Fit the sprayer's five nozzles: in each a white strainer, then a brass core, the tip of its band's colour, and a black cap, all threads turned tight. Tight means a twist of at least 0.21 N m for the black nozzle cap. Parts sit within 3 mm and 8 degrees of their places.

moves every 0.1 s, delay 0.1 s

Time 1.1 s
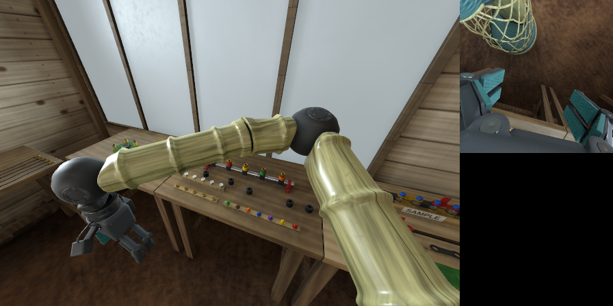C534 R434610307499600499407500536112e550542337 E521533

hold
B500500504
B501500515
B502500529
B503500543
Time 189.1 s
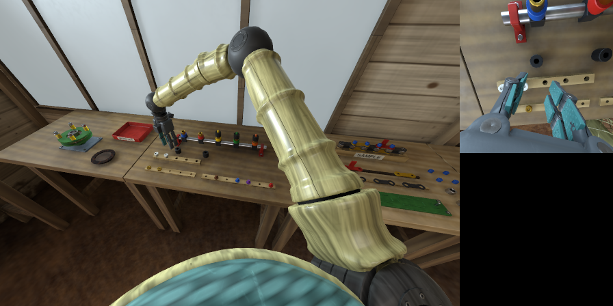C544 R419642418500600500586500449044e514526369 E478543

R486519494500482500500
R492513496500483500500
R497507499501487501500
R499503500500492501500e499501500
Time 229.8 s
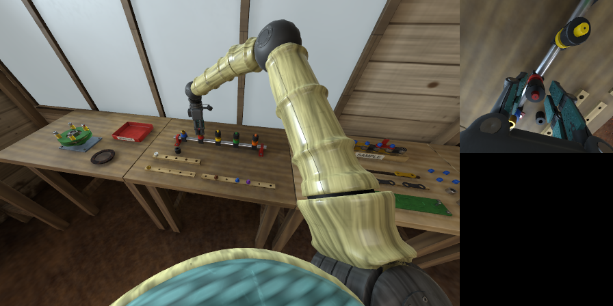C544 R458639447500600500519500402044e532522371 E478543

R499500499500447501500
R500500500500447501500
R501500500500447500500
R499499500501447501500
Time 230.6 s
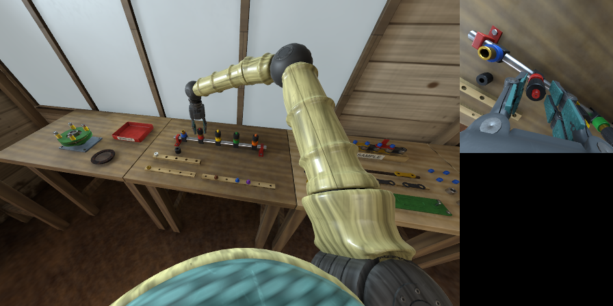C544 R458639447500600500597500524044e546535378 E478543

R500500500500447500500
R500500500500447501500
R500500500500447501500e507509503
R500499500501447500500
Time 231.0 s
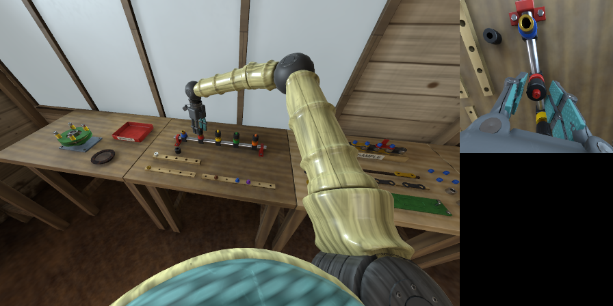C544 R458639447500600500550501587044e550541380 E478543

R499499499501447500500
R499499499500448500500
R500500500500449500500
R500501500500450500500
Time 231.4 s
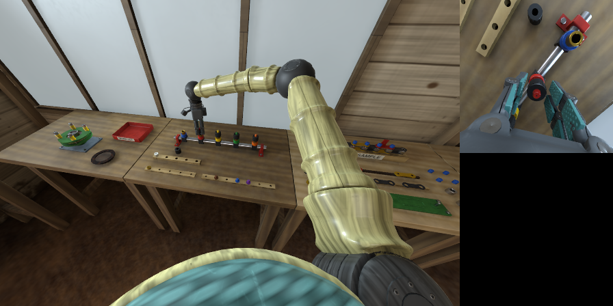C544 R458639447500600500473500596044e553545381 E478543

R500500500500450500500
R500499500500449500500
R500499499500452500500e502505501
R499500499501461500500e500497499
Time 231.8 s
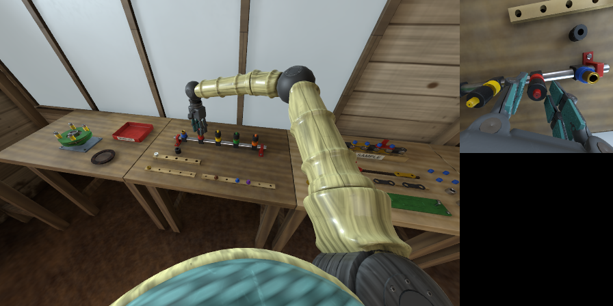C544 R458639447500600499414500551044e555550382 E478543

R499500500501471500500
R499499500500485500500
hold
R500500500500500500500
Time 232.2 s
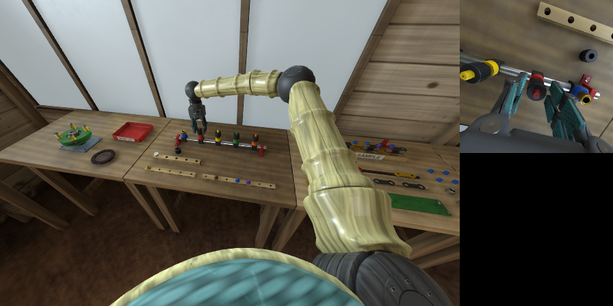C544 R458639447500600500402500518044e555549382 E478543

hold
R500499499500502500480
R500499499500511500500
R500500499500522500500e495492499
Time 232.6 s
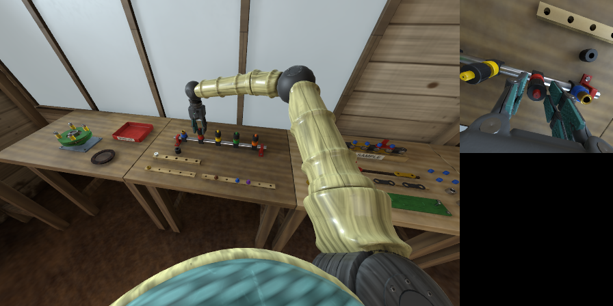C544 R458639447500600500402500521034e555549382 E478543

R500500499500536500500
R500500499500547500500e494487497
R500501499499552500500
R500501499499553500500
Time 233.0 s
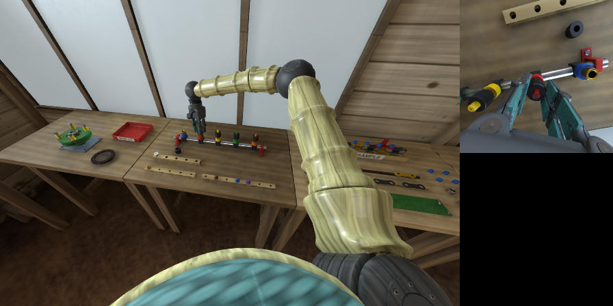C544 R458639447500600500430500572030e553545381 E478543

R500501499499553500500
R500501499499553500500e491486496
R500501499499552500500
R500501499499552499500
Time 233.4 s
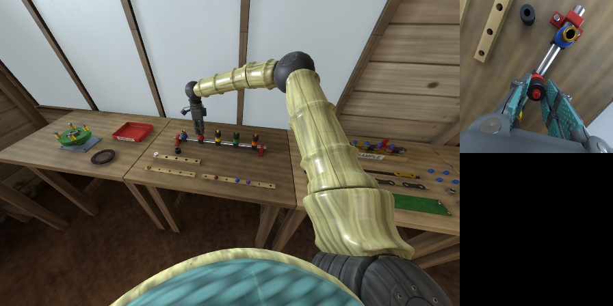C544 R458639447499600500503500600030e550540380 E478543

R500501499499553499500
R500501499499553500500
R501501499499553500500
R501501499499553500500
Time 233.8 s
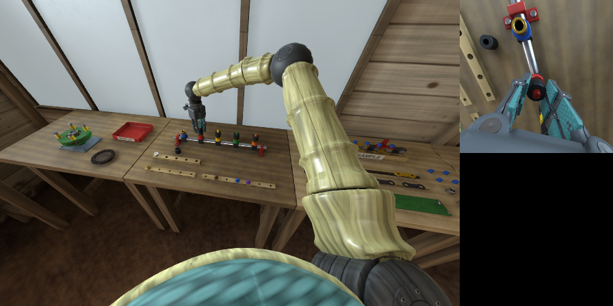C544 R458639447500600501574500568030e546534378 E478543

R500501499499553500500e487487494
R500502499499554500500
R500502499499555500500
R501502499499555500500e484487493
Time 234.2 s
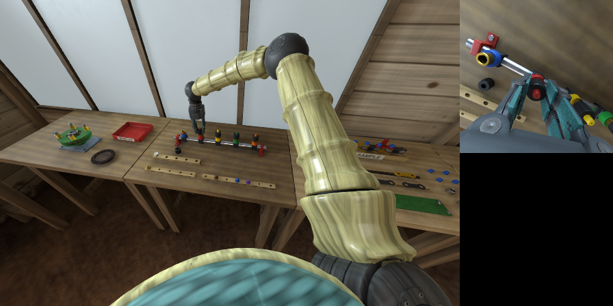C544 R458639447500600501600500493030e541528375 E478543

R501502499499555500500
R501502499499555500500
R501502499499556500500
R501502499499556499500e477487490
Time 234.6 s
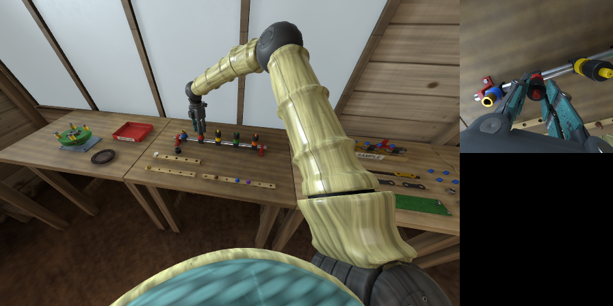C544 R458639447499600500562501421030e534523372 E478543

R501502499499549499500e482491493
R501502499499538499500e496500499
R501502499499519499514e510509506
R501502499499496499500e519514510
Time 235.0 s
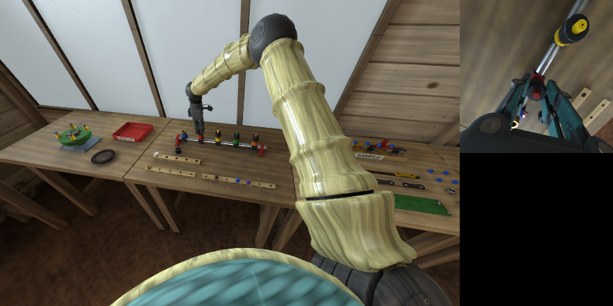C544 R458638447500600501501501400030e529519369 E478543

R500501499500476500500
R499499499500460500500
R499499499500450500500
R500499500500448500500
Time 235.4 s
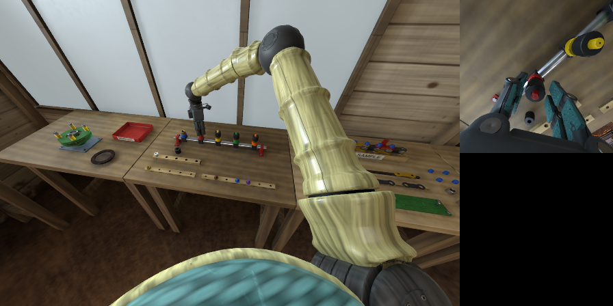C544 R458639447500600500543500410044e536524373 E478543

R500500501500448500500
R500500500500448500500
R499500499500448501500
R499499499500449501500
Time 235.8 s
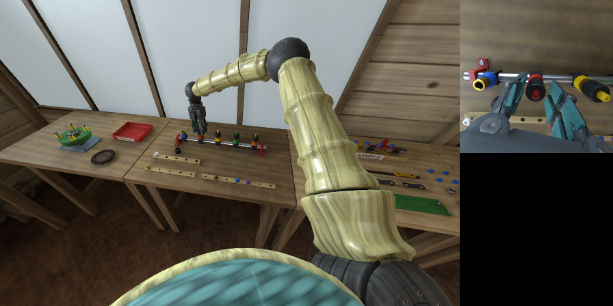C544 R458639447500600500594499467044e543531376 E478543

R500499500500449500500e509511504
R500500500500448500500
R499500500500448501500
R500500500500449501500
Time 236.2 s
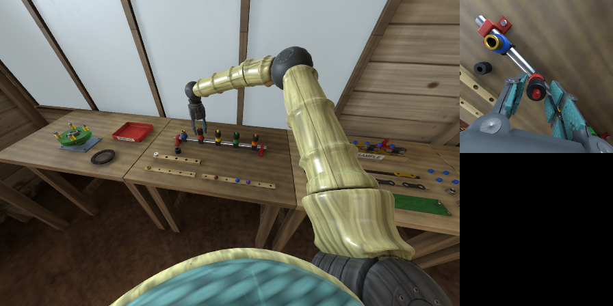C544 R458639447500600500590500543044e547537378 E478543

R501500500501448500500
R500499500501448500500
R499500499500449500500
R499500499500448500500
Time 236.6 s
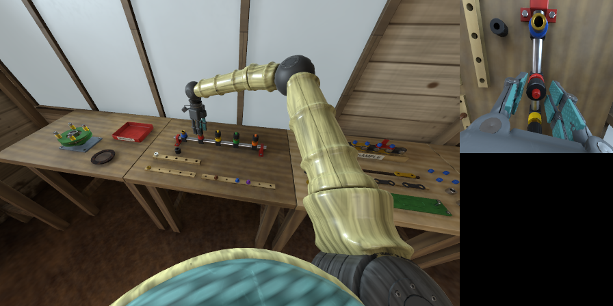C544 R458639447500600500533500594044e551542380 E478543

R500500500500448500500e504508502
R500500500500448500500
R499499500500448500500
R500499499500449500500
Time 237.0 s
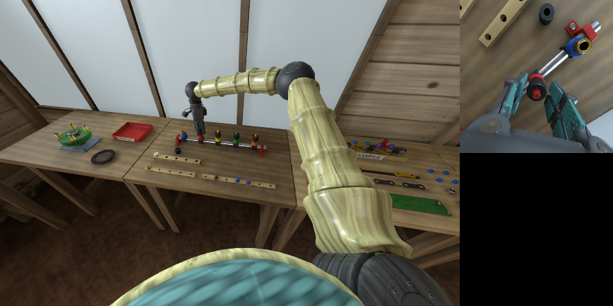C544 R458639447500600500456500590044e553546381 E478543

R500500500500449501500
R500500500500448500500
R500500500501454500500e501501500
R499500499500465500500
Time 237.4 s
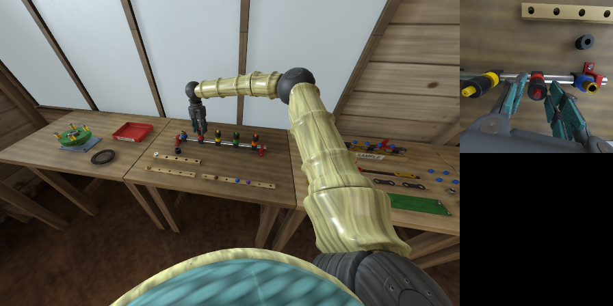C544 R458639447500600500406500534044e555551382 E478543

R499499499500478500500
R499499499500490500500
R500500500
hold
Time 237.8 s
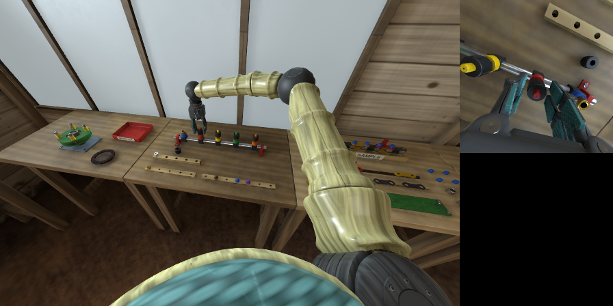C544 R458639447500600500400500506044e556551382 E478543

hold
R499499499500510500480
R500500499500521500500
R500500500500535500500
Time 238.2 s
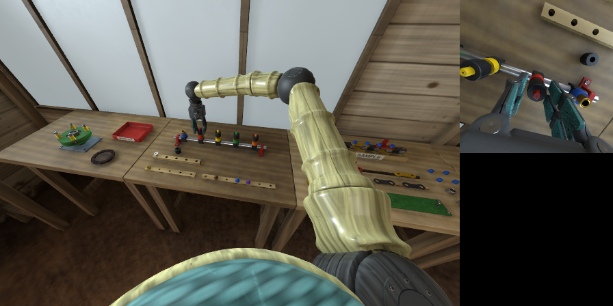C544 R458639447500600500401500517033e555551382 E478543

R500500500500546500500e495489498
R500500500500551500500
R500500500500552500500
R501500500500552500500
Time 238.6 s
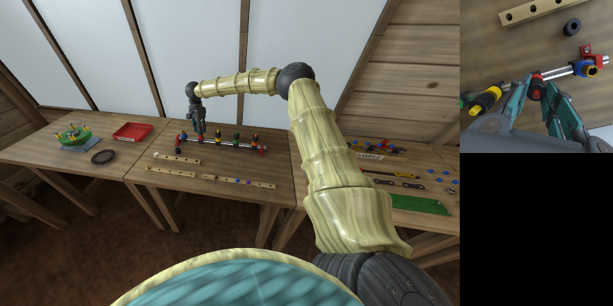C544 R458639447500600500434500576030e554547382 E478543

R501500499499552500500
R501500499499552500500
R500500499499552499500
R500501499499552499500
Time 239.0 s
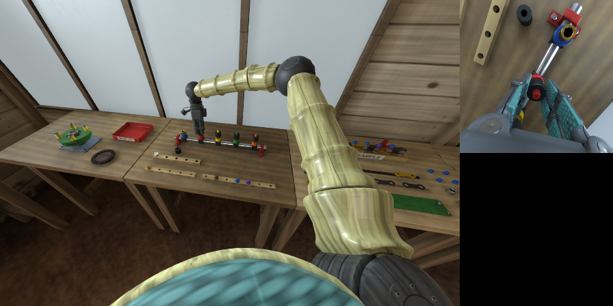C544 R458639447499600501507500600030e552543380 E478543

R500501499499552500500e490487496
R501501499499552500500
R501501499499552500500
R501501499499552500500
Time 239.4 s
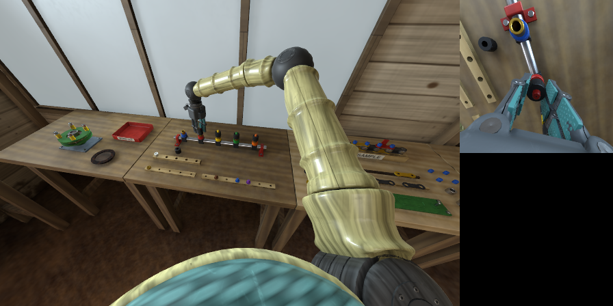C544 R458639447500600501576500565030e548537379 E478543

R501501499499553500500
R500501499499554500500
R500501499499555500500
R501501499499555500500e485485493
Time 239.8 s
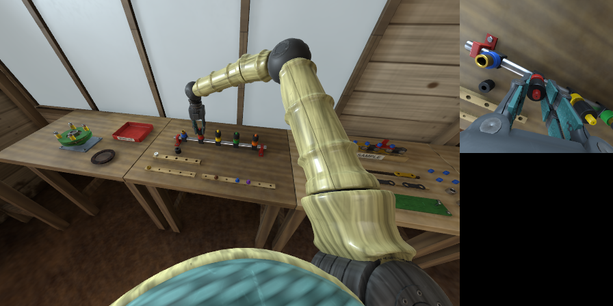C544 R458639447500600501600500490030e544532377 E478543

R501502499499554500500
R501502499499554500500
R501502499499555499500
R501502499499555499500
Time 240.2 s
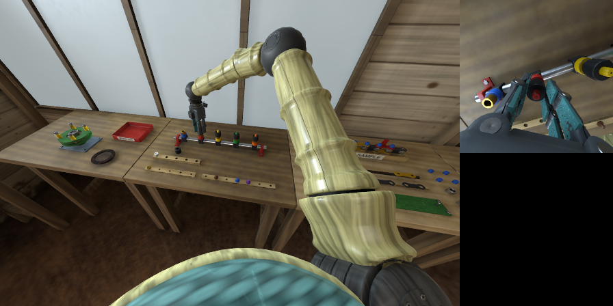C544 R458639447499600500560501420030e537526374 E478543

R501502499499555499500e478487490
R501502499499549499500
R501502499499538499500e493498498
R501502499499521499514
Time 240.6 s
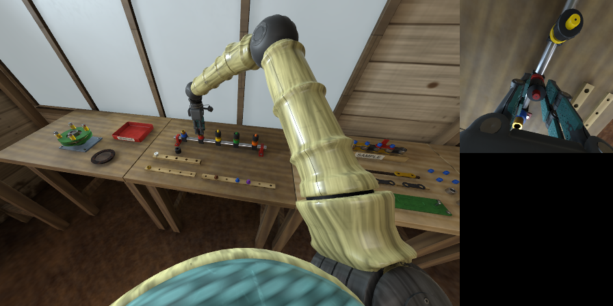C544 R458639447499600501488501401030e529520370 E478543

R501502499499498499500
R500502499499477500500
R499499499500459500500
R500499500500449500500
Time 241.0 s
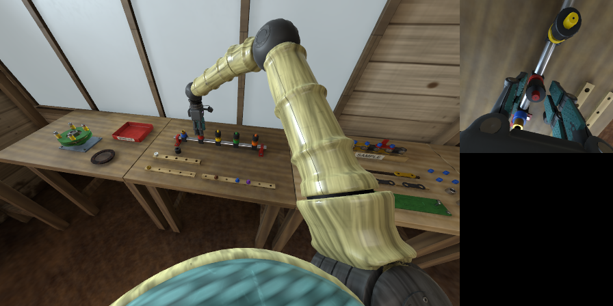C544 R458640447500600500501500400044e531521371 E478543

R500500500500446500500
R500500500500446500500
R499499499500446500500
R500499500500446501500
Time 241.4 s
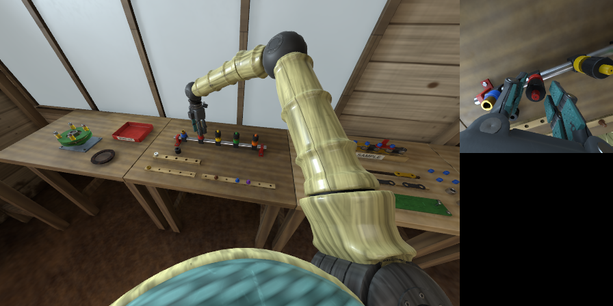C544 R458640447501600500573500432044e539528375 E478543

R500499500500446501500
R500500500500446500500e511512505
R499500500500446500500
R499500499500446500500
